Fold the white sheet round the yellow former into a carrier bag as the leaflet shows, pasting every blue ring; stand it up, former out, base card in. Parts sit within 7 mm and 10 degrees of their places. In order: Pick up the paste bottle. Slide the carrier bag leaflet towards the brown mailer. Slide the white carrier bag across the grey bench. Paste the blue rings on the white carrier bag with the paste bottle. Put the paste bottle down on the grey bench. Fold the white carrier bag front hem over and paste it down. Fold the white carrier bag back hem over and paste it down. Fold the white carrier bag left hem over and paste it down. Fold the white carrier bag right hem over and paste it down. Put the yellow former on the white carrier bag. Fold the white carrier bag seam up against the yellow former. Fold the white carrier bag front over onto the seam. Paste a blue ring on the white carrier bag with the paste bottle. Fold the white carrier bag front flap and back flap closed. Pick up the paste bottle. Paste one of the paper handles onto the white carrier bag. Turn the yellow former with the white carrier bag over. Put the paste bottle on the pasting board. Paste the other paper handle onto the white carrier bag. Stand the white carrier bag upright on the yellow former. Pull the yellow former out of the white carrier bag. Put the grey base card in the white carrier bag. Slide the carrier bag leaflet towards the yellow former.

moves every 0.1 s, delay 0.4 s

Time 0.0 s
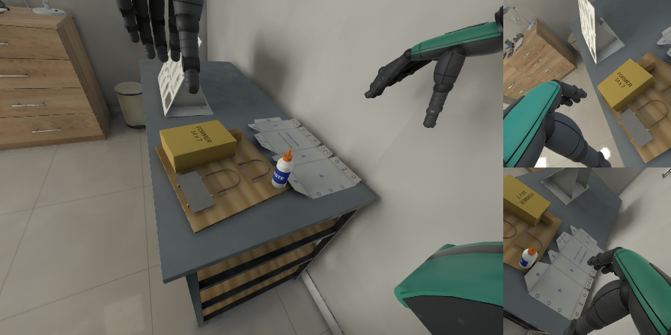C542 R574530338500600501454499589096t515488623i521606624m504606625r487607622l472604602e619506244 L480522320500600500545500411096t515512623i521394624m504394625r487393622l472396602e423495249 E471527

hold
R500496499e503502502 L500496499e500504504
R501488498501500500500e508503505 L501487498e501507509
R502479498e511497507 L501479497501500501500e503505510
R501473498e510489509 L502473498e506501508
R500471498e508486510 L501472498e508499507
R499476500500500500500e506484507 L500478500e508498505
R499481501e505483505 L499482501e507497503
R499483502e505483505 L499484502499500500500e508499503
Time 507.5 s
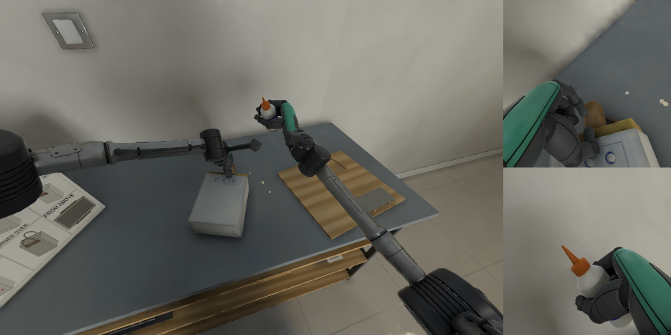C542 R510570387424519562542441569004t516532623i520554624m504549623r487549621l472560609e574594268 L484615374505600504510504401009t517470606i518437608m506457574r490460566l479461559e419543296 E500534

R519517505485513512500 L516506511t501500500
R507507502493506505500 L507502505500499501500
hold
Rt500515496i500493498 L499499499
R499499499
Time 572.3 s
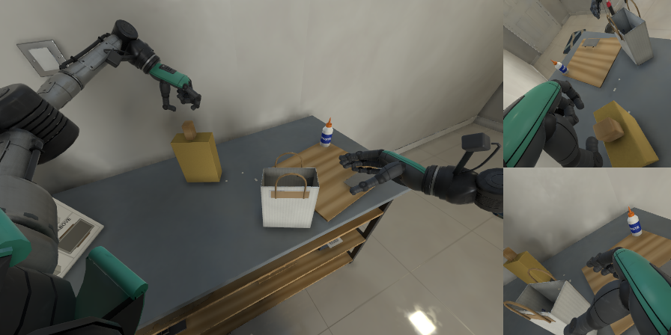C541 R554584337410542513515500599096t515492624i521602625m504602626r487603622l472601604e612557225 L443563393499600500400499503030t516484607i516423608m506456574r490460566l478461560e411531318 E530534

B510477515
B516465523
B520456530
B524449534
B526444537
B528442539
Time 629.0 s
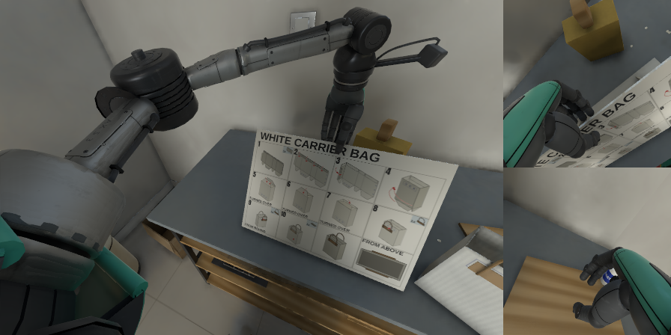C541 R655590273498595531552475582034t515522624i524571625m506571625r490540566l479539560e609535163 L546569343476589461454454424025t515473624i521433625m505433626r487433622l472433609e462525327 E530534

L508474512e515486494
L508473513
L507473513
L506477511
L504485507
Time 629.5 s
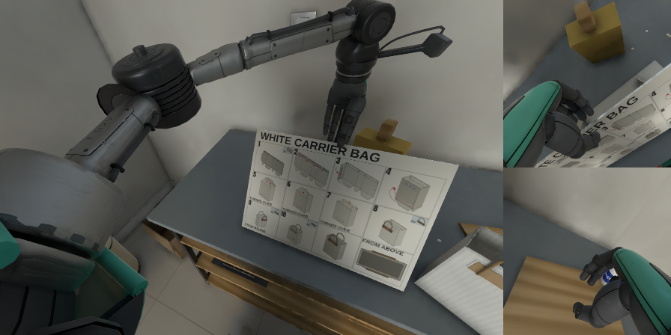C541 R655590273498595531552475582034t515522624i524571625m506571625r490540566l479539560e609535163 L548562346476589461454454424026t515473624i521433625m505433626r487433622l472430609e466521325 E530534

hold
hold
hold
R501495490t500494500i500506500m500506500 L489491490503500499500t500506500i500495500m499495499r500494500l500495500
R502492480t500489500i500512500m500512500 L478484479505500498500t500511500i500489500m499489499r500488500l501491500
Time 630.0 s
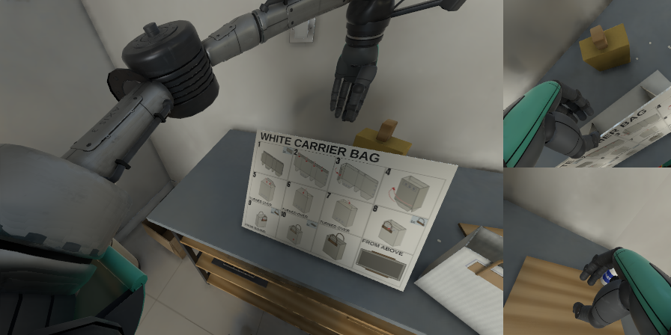C541 R655590273498595531552475582034t515522624i524571625m506571625r490540566l479539560e609535163 L551553351476589461454454424026t515473624i521433625m505433626r487433622l472430609e473518323 E530534

R501489475t500484500i500516500m500516500e493495491 L467483476506500497500t500516500i500485500m500485500r500487500l500485500e453492507
R501489475t500483500i500517500m500517500e488493484 L461489480506500497500t500517500i500483500m500483500r500485500l500483499e451495506
R502490476t500483500i500515500m500517500 L457494484505500498500t500518500i500483500m500483500r500483500l500484497e450500503
R503491476i500511500m500511500 L455497486505499498500t500516500i500485500m500484500r500484500l500487496e448501499
R502491476 L454499487505499498500i500490500r500489500
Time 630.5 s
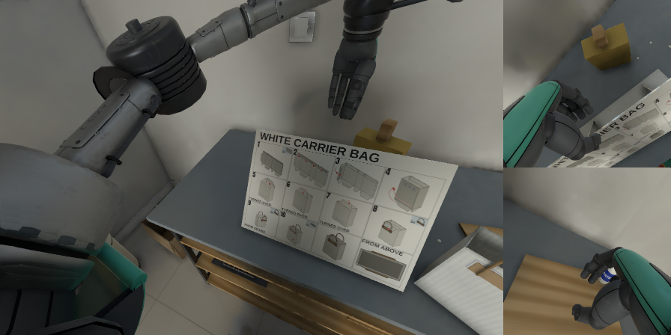C541 R655588268498595531552475582051t515514624i524580625m506580625r490540566l479539560e605532159 L545549346478591465453459422042t515481624i521425626m504425625r487424622l473423609e460516325 E530534

R501491476 L454500486505500498500
R502489476 L454497486506501498500
R502490478 L456498487505500498500
R502494486 L472499492503500499500
R501498495 L490500497
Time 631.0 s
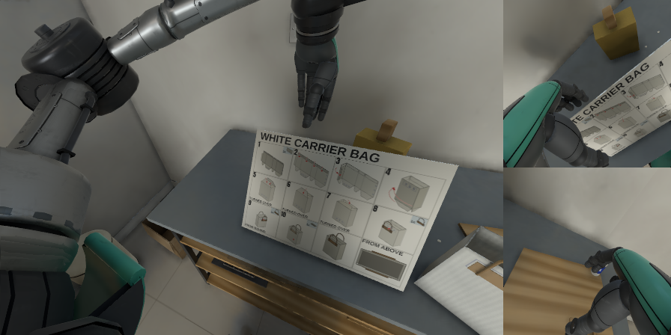C541 R656583255498595531552474582090t515494624i524600625m507599626r490540566l479539560e599529150 L522547338483596476452471417089t515505624i521401626m504401625r487401622l472400605e433517324 E530534

hold
L501500501
hold
hold
hold
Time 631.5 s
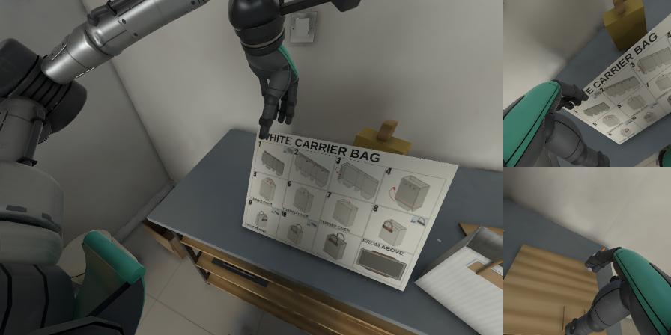C541 R657580247498595531552474582090t515494624i524600625m507599626r490540566l479539560e595529147 L508546334486597482451477416090t515506624i521400626m504401625r487401622l472400605e421519321 E530534

R499499500 L499499500
hold
hold
hold
E492500
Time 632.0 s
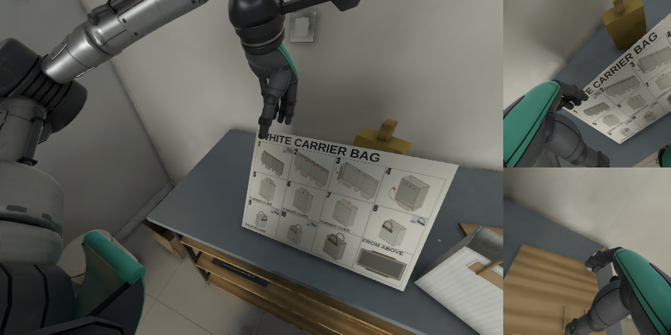C541 R657580247498595531552475582090t515494624i524600625m507599626r490540566l479539560e595529147 L508546334485597482451477416090t515506624i521400626m504401625r487401622l472400605e421519321 E530534

E470500
E438500
E404500
E376500
E361500
E360500
E373500
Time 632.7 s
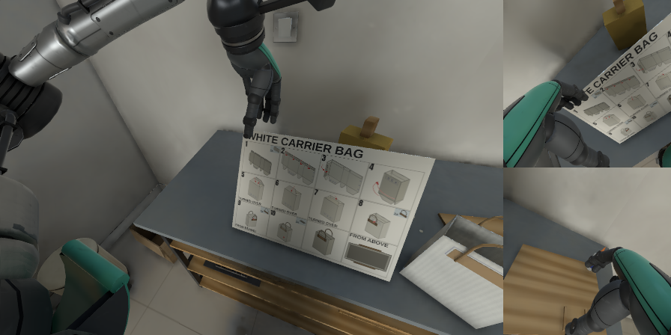C542 R653580270493595530539475588090t515494624i524600625m507599626r490540566l479539560e606528162 L492546334488597480464477410090t515506624i521400626m504401625r487401622l472400605e408519308 E522534

E399500
E435500
hold
hold
hold
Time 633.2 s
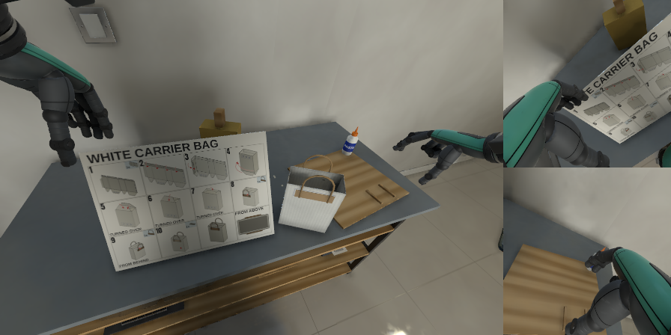C542 R586580364475595518469475592090t515494624i524600625m507599626r490540566l479539560e625529253 L424546302505597477535477409090t515506624i521400626m504401625r487401622l472400605e380519226 E479534

hold
hold
hold
hold
hold
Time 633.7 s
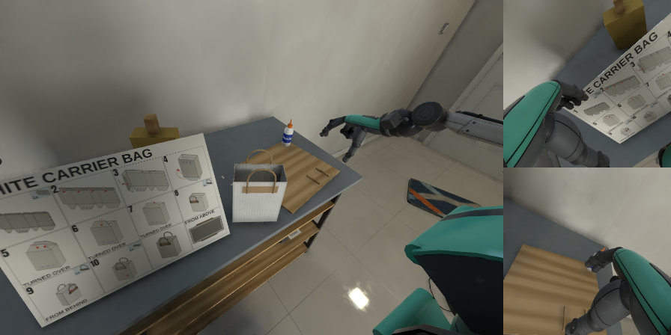C541 R570580373473595515459475588090t515494624i524600625m507599626r490540566l479539560e621529267 L417546293508597478545477414090t515506624i521400626m504401625r487401622l472400605e381519213 E472534

hold
hold
hold
hold
hold
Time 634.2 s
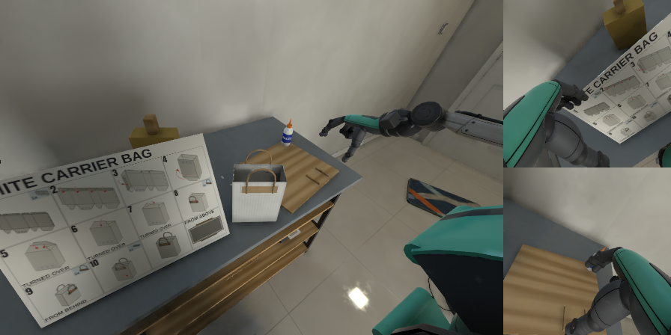C541 R570580373473595515459475588090t515494624i524600625m507599626r490540566l479539560e621529267 L417546293508597478545477414090t515506624i521400626m504401625r487401622l472400605e381519213 E472534

hold
hold
hold
hold
hold
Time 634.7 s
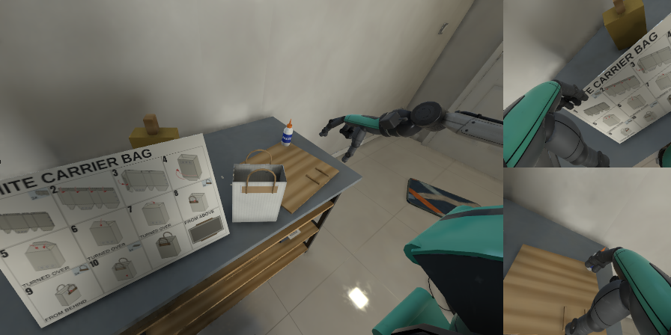C541 R570580373473595515459475588090t515494624i524600625m507599626r490540566l479539560e621529267 L417546293508597478545477414090t515506624i521400626m504401625r487401622l472400605e381519213 E472534

done
